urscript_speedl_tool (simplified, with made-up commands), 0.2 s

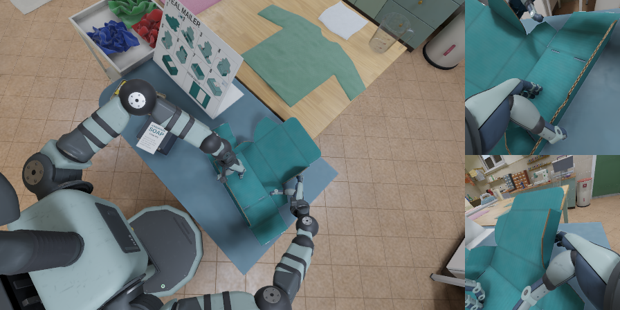R 236 884 216, -66 49 58, 72 18 67, 81, tips 13 -31 89, 18 111 89, 3 111 91, -11 111 88. L 42 918 232, -31 90 -30, -90 -38 -21, 81, tips 13 8 102, 18 -89 104, 3 -91 105, -10 -90 102. Base. Camera 1814, 5 94 33, 100 -6 0

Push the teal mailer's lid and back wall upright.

right: speedl(in_tool([0.023, -0.079, 0.000, 0.13, -0.11, 0.06]), a=5)
right: rq_move(0)
right: set_thumb([0.000, 0.000, 0.000])
right: set_index([0.000, -0.005, 0.005])
right: set_middle([0.000, 0.000, 0.000])
right: set_ring([0.000, 0.000, 0.000])
left: speedl(in_tool([0.000, 0.000, 0.000, 0.00, 0.00, 0.00]), a=5)
left: rq_move(0)
left: set_thumb([0.000, 0.000, 0.000])
left: set_index([0.000, 0.000, 0.000])
left: set_middle([0.000, 0.000, 0.000])
left: set_ring([0.005, 0.006, -0.002])
set_base([0.000, 0.000, 0.00])
